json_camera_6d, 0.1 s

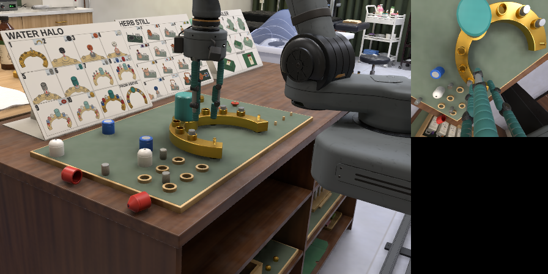R -8 -60 1075, -4 94 35, 54 -27 79, 41. Base. Camera 426, 4 -94 -35
{"arm": {"position": [-0.008, -0.060, 1.075], "rotation": [-0.838, -0.225, 0.497, 0.544, -0.270, 0.795], "gripper": 0.041}, "base": [0.000, 0.000, 0.000]}

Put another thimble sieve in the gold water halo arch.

{"arm": {"position": [-0.025, -0.043, 1.026], "rotation": [-0.839, -0.221, 0.497, 0.542, -0.264, 0.798], "gripper": 0.041}, "base": [0.000, 0.000, 0.000]}
